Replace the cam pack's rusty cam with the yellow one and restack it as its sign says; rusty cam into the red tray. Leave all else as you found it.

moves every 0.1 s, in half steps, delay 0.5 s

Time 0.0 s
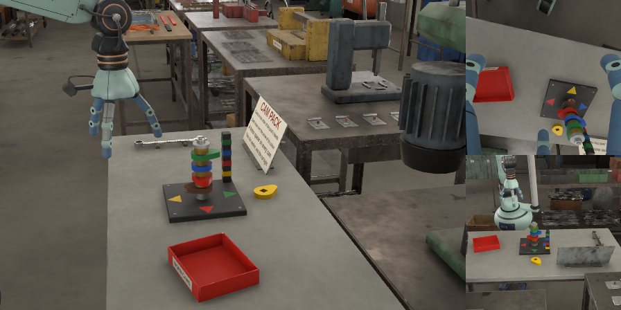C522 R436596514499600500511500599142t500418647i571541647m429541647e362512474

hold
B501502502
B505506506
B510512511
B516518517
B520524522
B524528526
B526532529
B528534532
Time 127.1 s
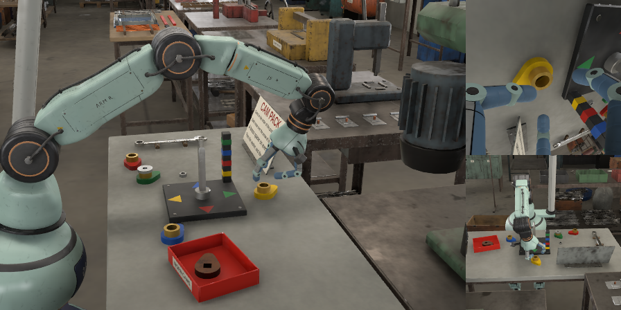C522 R519641566458590513414456526060t500482633i541524647m459524647e465556540

R500532500
R500526500
R497522501
R495516501
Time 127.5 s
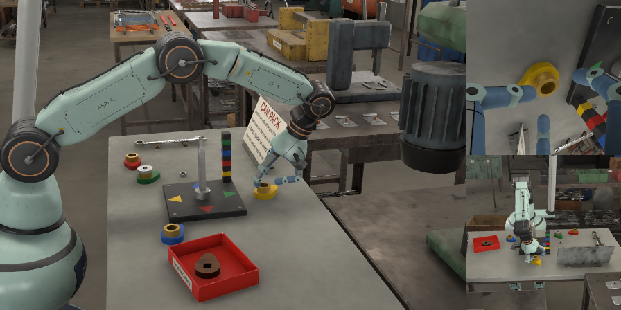C522 R519646566458590512414456525060t500482633i541524647m459524647e466559540

R492506502
R492500502
hold
hold
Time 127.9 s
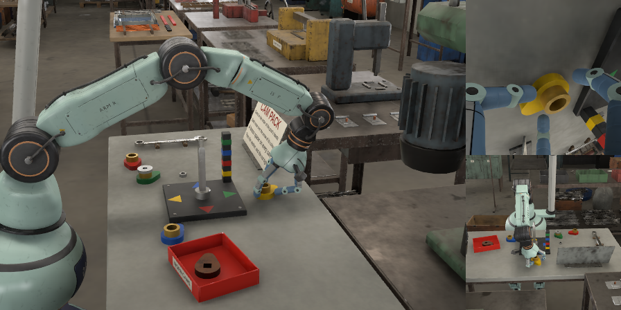C522 R519653566458590512414456525060t500482633i541524647m459524647e468562540

hold
hold
Ri486492501m515491501
Ri488493502m513493502
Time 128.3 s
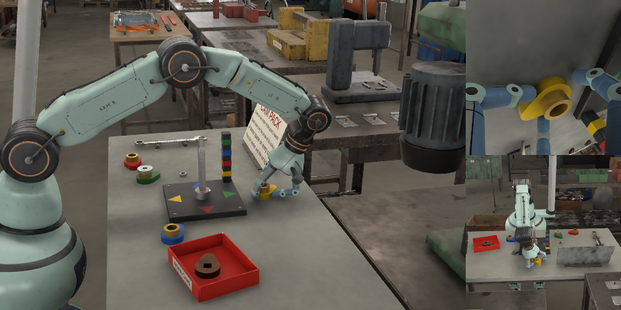C522 R518654567458590512414456525060t500482633i541524647m459524647e468561541

Ri487493501m513493501
Ri487492500m514492500
Ri485492499m516491498
hold
Rm515493497
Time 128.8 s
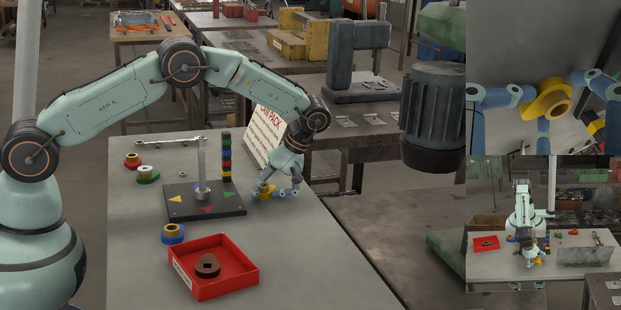C522 R518654567458590512414456525052t500482633i536521647m464521648e468561541

Rt500502499
Rm515495497
hold
hold
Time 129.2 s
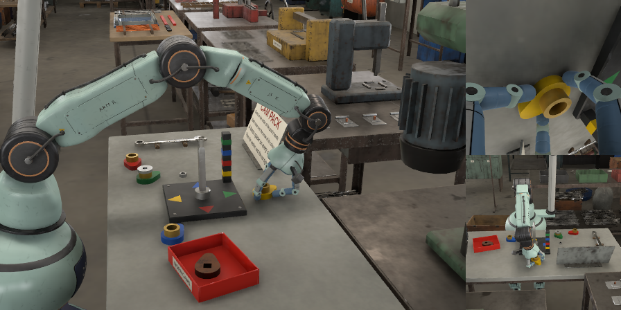C522 R518654567458590512414456525045t500481633i532517650m467517650e468561541

R500498500
R500488500
R500470500
R500454500
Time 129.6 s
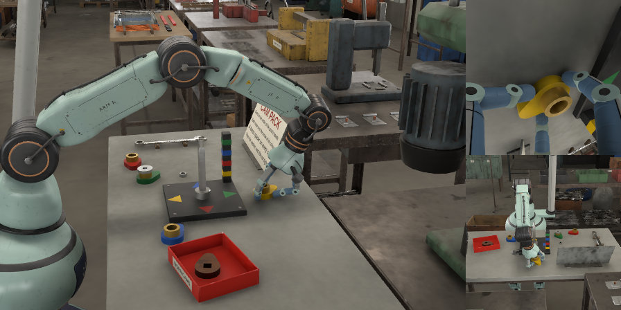C522 R518654567458590512414456525045t500481634i531516650m467517650e468561541

R500456500
R500468500
R500482500
hold
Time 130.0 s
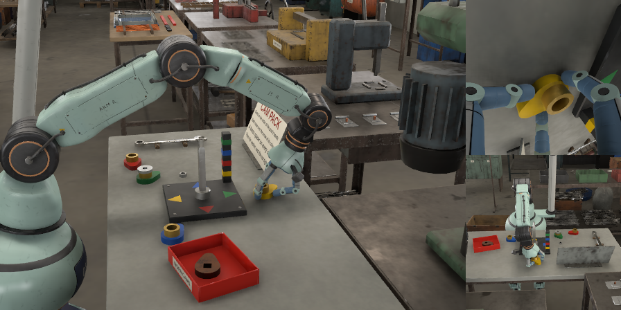C522 R518652567458590512414456525045t500480634i532515651m467516650e467561541

hold
R497490498500512500500
R489478496500526500500
R478458494500550500500
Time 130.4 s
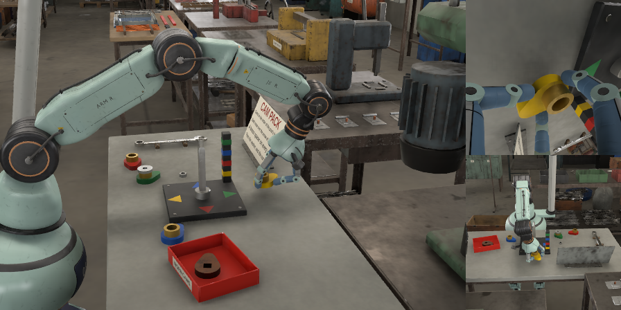C522 R518644567458590512414456525045t500480634i532515651m467516650e465557540

R467442493502572501500
R459428490502588501500
R453420489500598500500
R450416490500604500500
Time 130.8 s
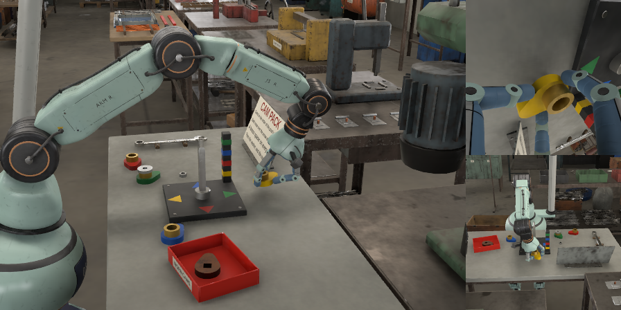C522 R517643567459590515415456530045t500480634i532515651m467516650e465556540

R449420492501604503500
R451430493501604503500
R453440494502604501500
R452450495502602501500
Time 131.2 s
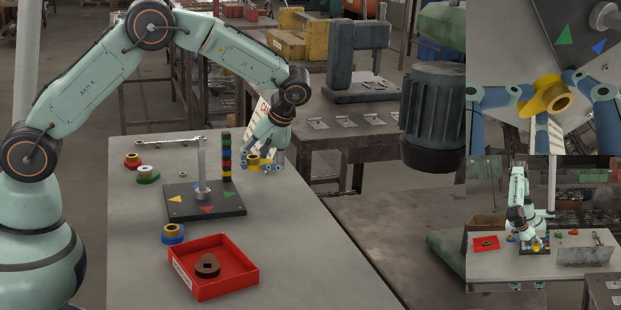C522 R510631566473590535445456571045t500480634i532515651m467516650e453540533

R452458495502600501500
R458468497502590501500
R466476499502574501500
R470480499502568501500
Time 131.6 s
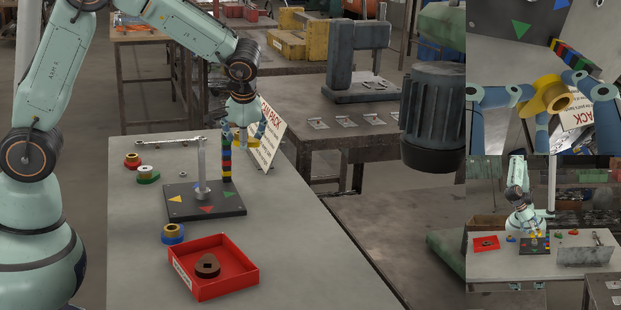C522 R501615564505590544512456589045t500480634i532515651m467516650e425519528

R470482499502568501500
R470484499502566501500
R472486500502566501500
R470492499502572501500
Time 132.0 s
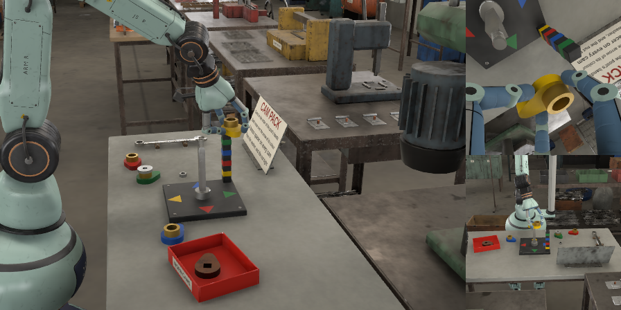C522 R492608563532590531566456560045t500480634i532515651m467516650e399512524

R469494498500578500500
R467494497501582498500
R464498498501590498500
R464502498503592499500
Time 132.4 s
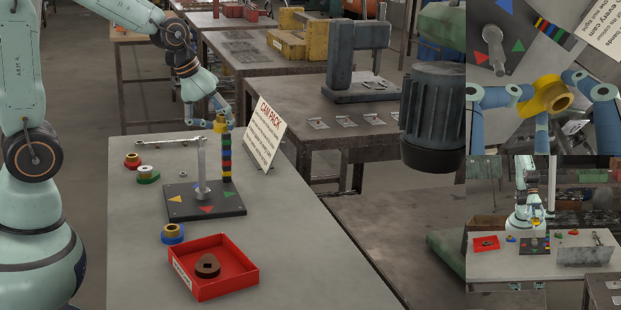C522 R486604562543590512587456522045t500480634i532515651m467516650e390511518

R472500500501572498500
R484500500500544500500
R491500499500522500500
hold
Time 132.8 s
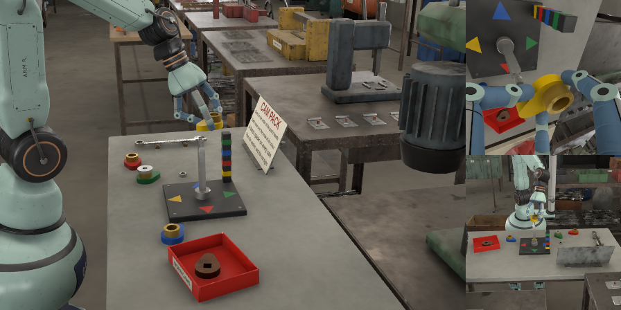C522 R479603561543589487585455471045t500480634i532515651m467516650e392511516

hold
R500500500
R501510498
R499522497
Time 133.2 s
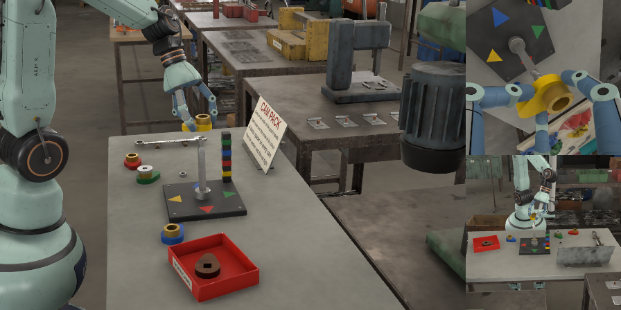C522 R473604560533589470563455436045t500480634i532515651m467516650e399512520

R499528497
R499528497
R498528499
R497524501
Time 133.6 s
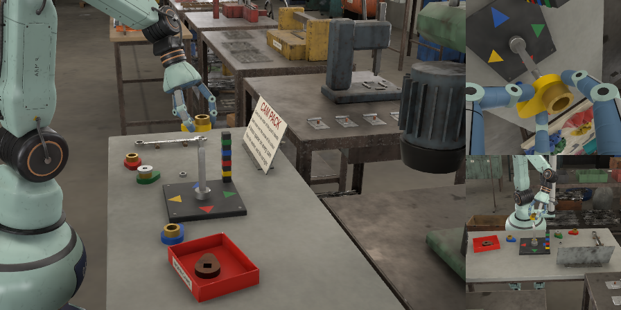C522 R473604560533589469561455435045t500480634i532515651m467516650e400512521

R500520500
R503514502
R503506502
R503500502
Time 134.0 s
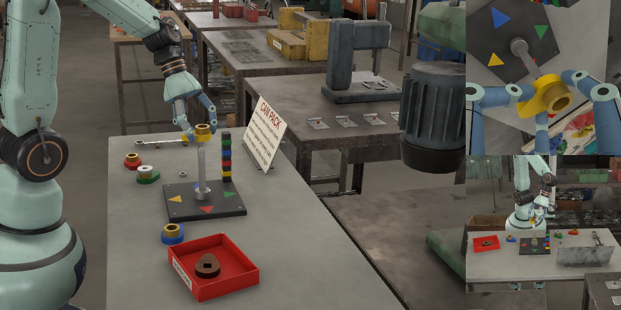C522 R473610559533589469561455435045t500480634i532515651m467516650e402512522

hold
hold
hold
R498500499
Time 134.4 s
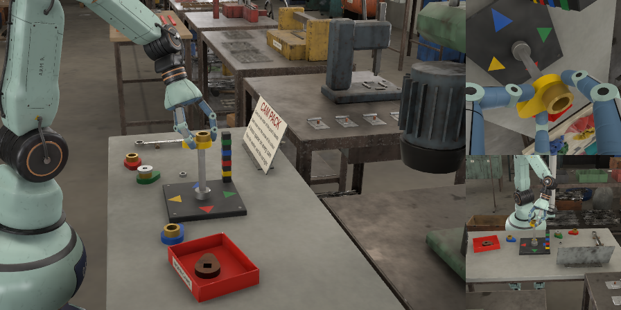C522 R474615560533589469562455435045t500480634i532515651m467516650e403512524

R497504498
R497512498
R497518501
R497518501
R498516499
R500516500
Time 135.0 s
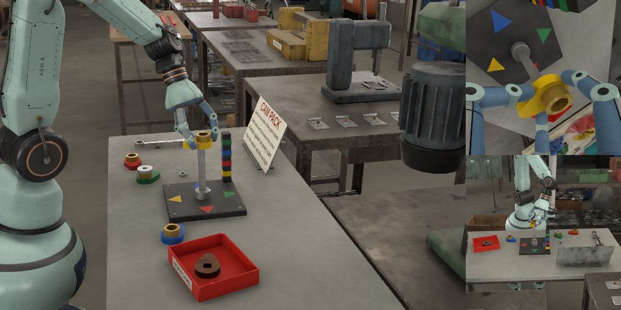C522 R474615560533589469562455435045t500480634i532515651m467516650e404512525

R500514500
hold
hold
hold
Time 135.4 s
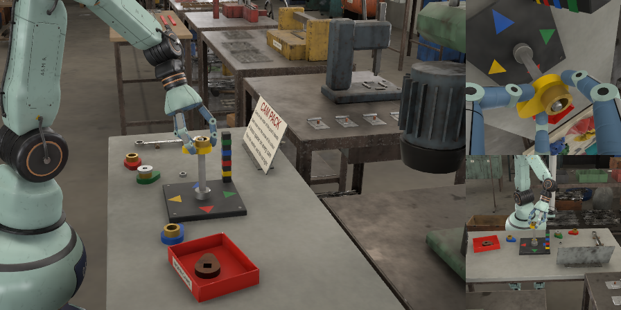C522 R473618560533589469562455435045t500480634i532515651m467516650e405513526

R499510502
R499526502
R500544500
R500556500
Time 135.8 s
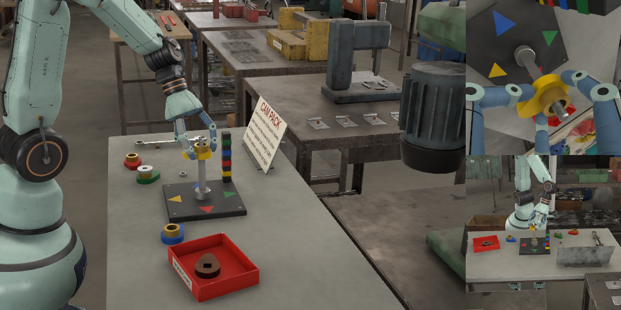C522 R473621559533589469562455435045t500480634i532515651m467516650e406513527

R500562500
R500562500
R499554502
R497542501502498501500
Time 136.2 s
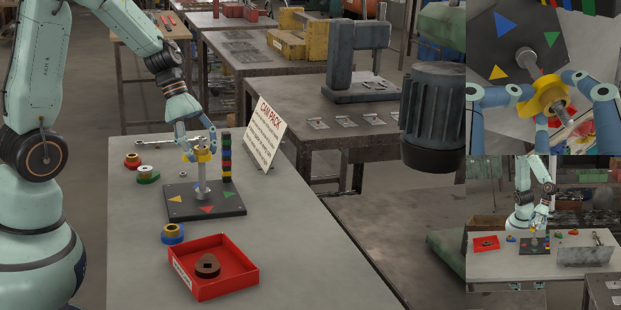C522 R473624559533589469561455435045t500480634i532515651m467516651e408513529

R498530499
R500518500
R500508500
hold
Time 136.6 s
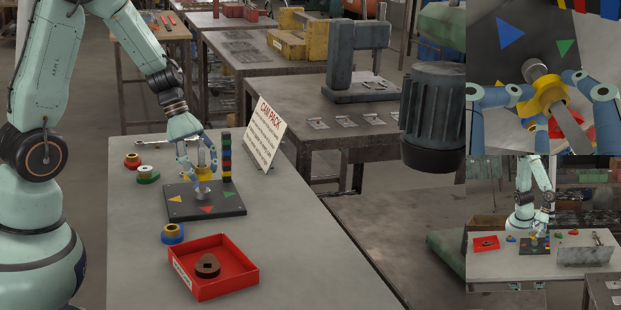C522 R473637559533589469561455435045t500480634i531515651m467516651e415516536

hold
Rt500499500i514508500m487507500
Rt500499500i518510499m482510499
Rt500501500i519511499m481511499
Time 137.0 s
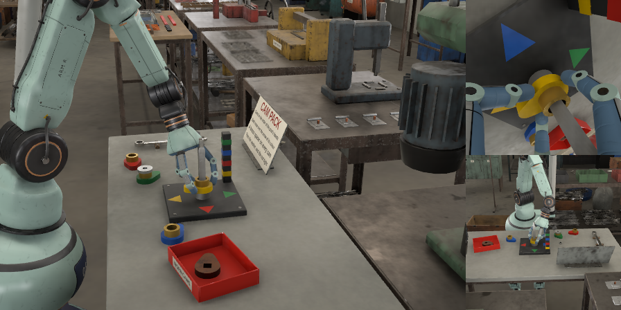C522 R473645559533589470562455436045t500480634i531515651m467516650e419519539

R500502500t500501500i509505499m492505499
Ri498499500m503498500
Ri494496501m508495501
Ri494496501
hold
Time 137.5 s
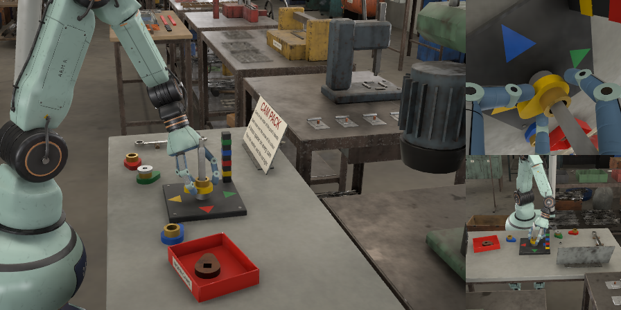C522 R473645559533589470562455436057t500480634i539520651m460521651e419519540

Ri498499500m502499500
hold
Ri499500500
hold
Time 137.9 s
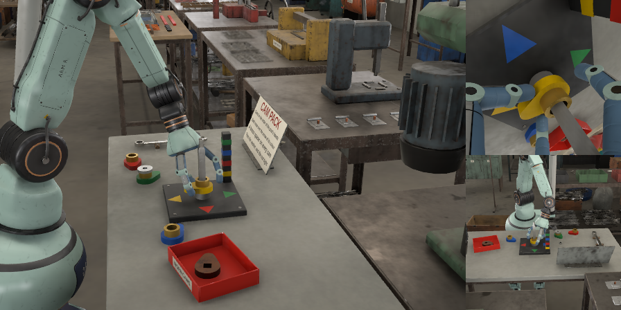C522 R473645559533589470562455436066t500480634i546523650m455524650e420519540

R500500500t500480508i509509496m506499493
R496498502i504506496m514495482
R494492506i501503496m512495483
R495474504i493497498m503499495
R498456503i490494496m493504508
R500434500i490494493
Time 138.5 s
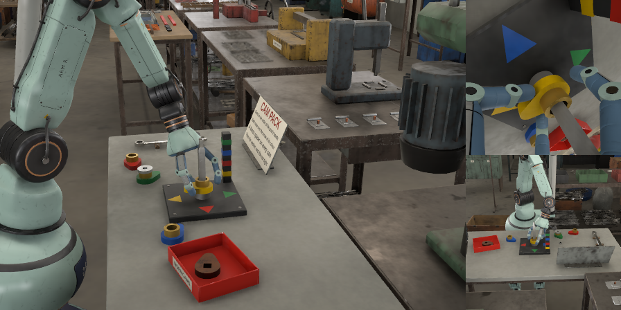C522 R473645559533589470562455436059t500480634i542521651m459521651e420519540

R502416501i490494490
R500402500i489494489
R500396500i490494492
R501402498i491495496
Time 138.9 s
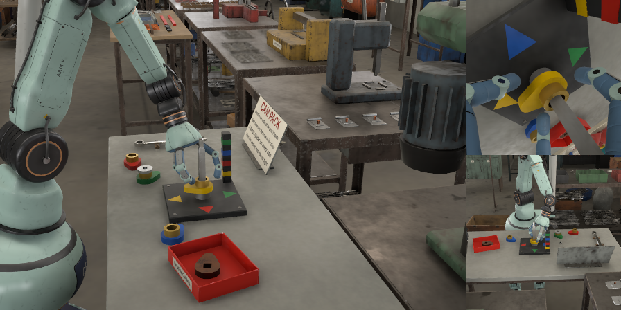C522 R472641560533589470562455436066t500461642i542524647m470517637e418518538

R500418500498498499500i492495498
R492444509498484499500t500503499i497498498m505497499
R482468520497466501500t500514494i490494493m519489493
R469488533499438502500t500505495i496498500m509495487
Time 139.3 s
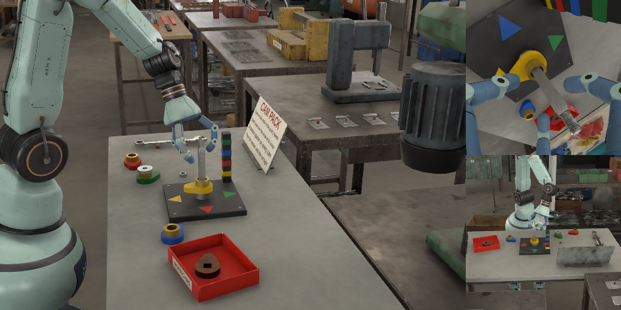C522 R472622560533590470562456436061t500461642i528516635m462522645e408514529

R460502541500416500500t500509493m506496489
R454512547500404500500t500505495i499500503m502499493
R451520553499398502500i499499502m507496498
R453532554499396502500t500504499m510494500
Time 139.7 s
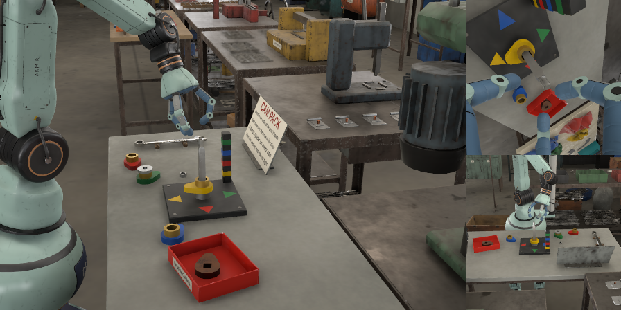C522 R471607562536589473567455441052t500462641i520512632m465521645e400512520

R456538553500398500500t500504500m505497500
R461536547500410500500t500506500m505497500
R465532540500420500500
R468532539500426500500t500504500
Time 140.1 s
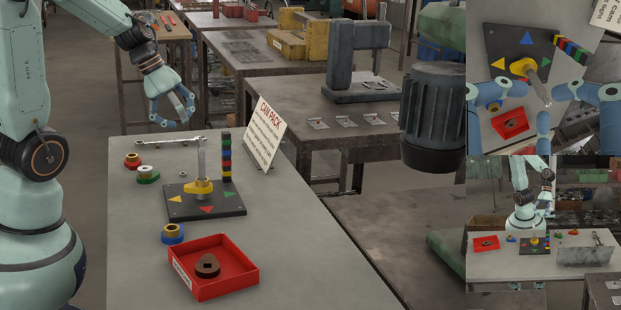C522 R463608572545589498589455493033t500474633i516509632m476514633e393512510

R471530539500428500500t500505497i492495495m508495495
R474528538499430502500t500501500i500500499m500500499
R472528537499430502500t500501500i501501500
R467532541500424500500m497502502
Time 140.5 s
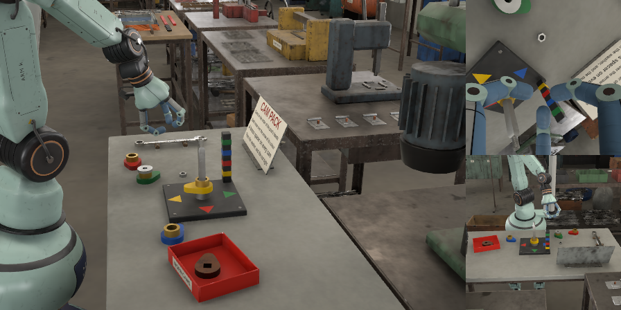C522 R453615583535590527572456553023t500479633i515509633m483510633e389512506

R465534544500416500500
R464536551500410500500
R461538556500402500500
R456542560500396500500
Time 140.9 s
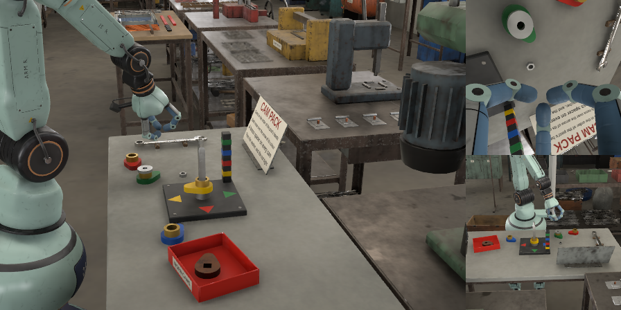C522 R447621592517590540536456582014t500483632i512507631m488507631e392511512

R456542560501394498500
R459538555501402498500
R462534550502414501500
R471528539502434501500
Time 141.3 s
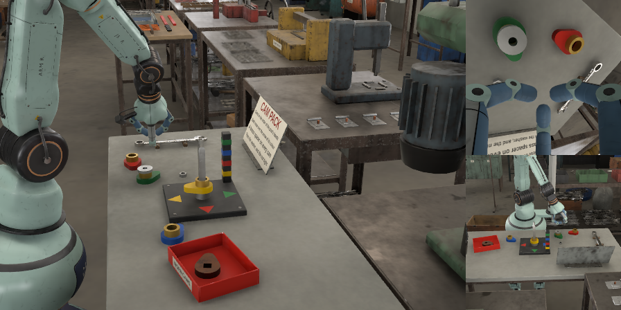C522 R437630603486590541473457586019t500483632i515509632m485509632e407513528

R481518526500456500500
R490508510500478500500
R496502502
hold
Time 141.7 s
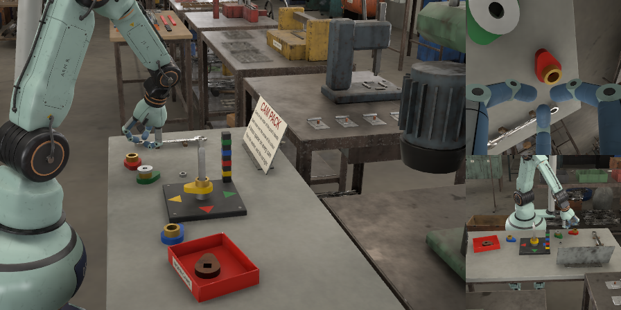C522 R428637614464590524426457551019t500483632i515509632m485509632e418519543

hold
Ri496498501m504498501
Ri505503506m495503506
Ri517510507m483510507
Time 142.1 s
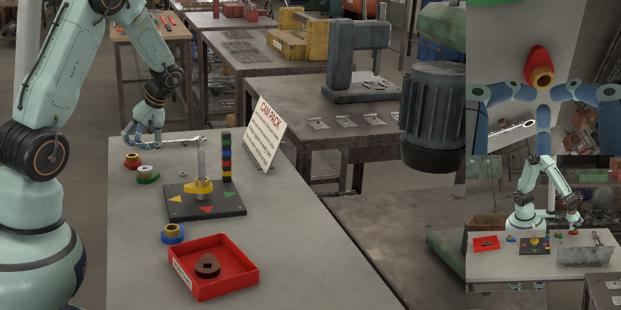C522 R424641618458590513415456528019t500483632i515509632m485509632e422524554

Ri518510507m482510507
Ri516509506m483510506
Ri510506504m489506504
Ri508505504m492505504
Ri507504503m493504503
Ri506504503m494503503
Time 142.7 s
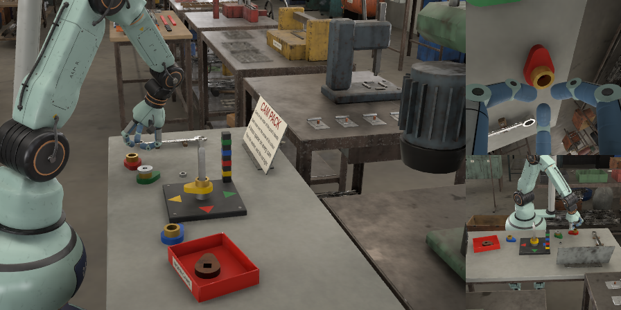C522 R424640618458590514415456528025t500483632i519511637m481511637e422524554

hold
hold
hold
R499510502
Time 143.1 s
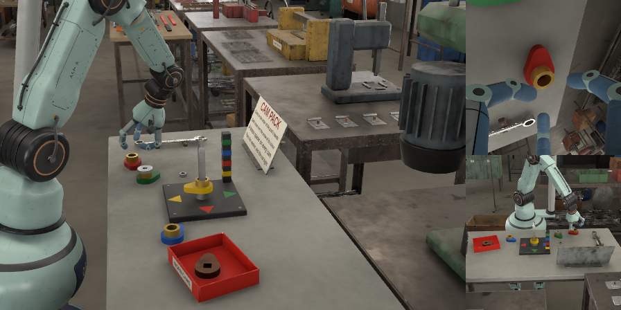C522 R424640618458590514415456528051t500483632i536521643m464521644e422524554

R497522501500498500500
R497534501i501500500
R497544501
R500540500
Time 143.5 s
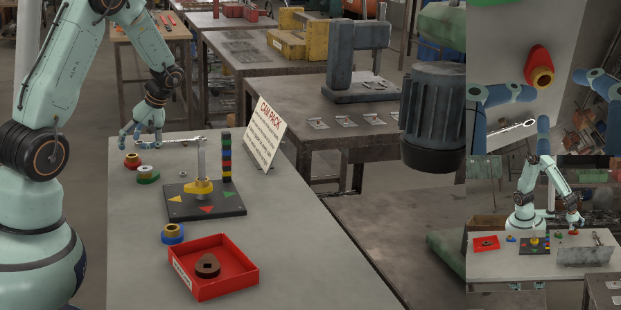C522 R424640618458590514415456528060t500483632i541524646m458524646e422524554

R500532500
R500528500
R497524501
R495514501
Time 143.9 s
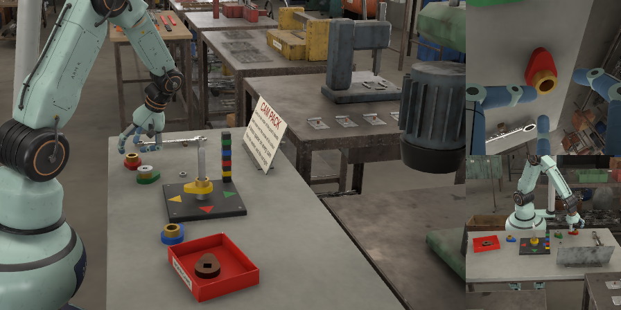C522 R424645618458590513415456528060t500483632i542524646m458524647e424526556

R490506501
R492502502
hold
hold
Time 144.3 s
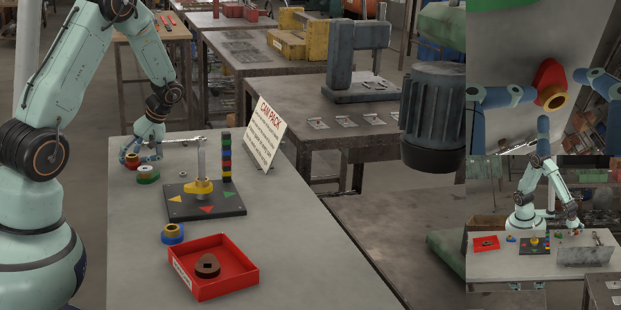C522 R424652618458590513415456528060t500483632i542524646m458524647e426529561

hold
Ri486492501m514492501
Ri488493502m512493502
Ri488493502m513493502
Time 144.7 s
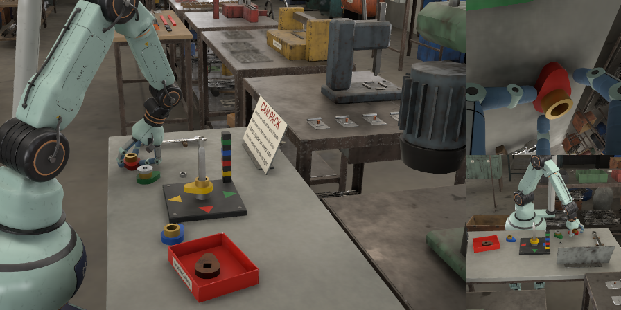C522 R423654619458590513415456528060t500483632i542524646m458524647e427530562

Ri488493501m513492500
Ri487492500m515492499
Ri485491498m516491497
Rm515493497
hold
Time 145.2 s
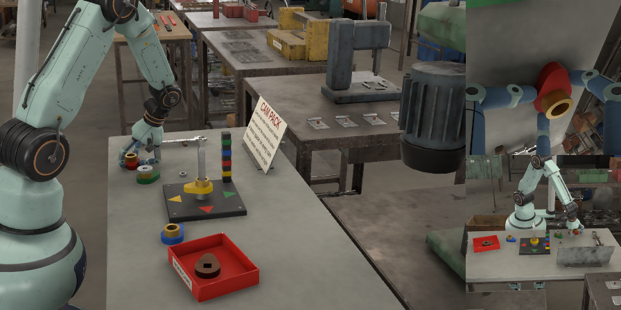C522 R423654619458590513415456528049t500483632i535521648m466519648e427530562

Ri485494498
hold
hold
R500496500
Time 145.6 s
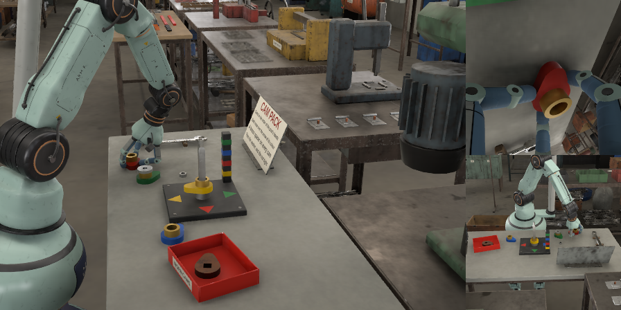C522 R422654619458590513415456528045t500482633i534518650m470516650e426530562

R500488500
R500470500
R500454500
R501456498
R501468498
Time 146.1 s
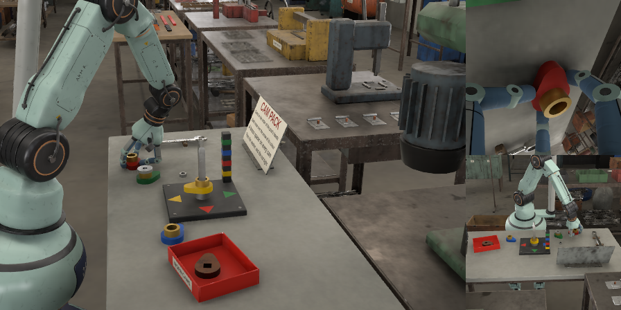C522 R423654619458590513415456528045t500481633i534518651m470516650e427530562

R500484500
R500492500
hold
hold
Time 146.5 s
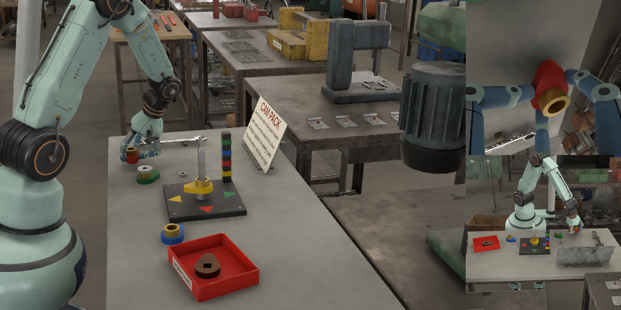C522 R423647619458590513414456528045t500480633i534517651m470515650e424527558

R507494492
R517486482
R532472465
R543460449
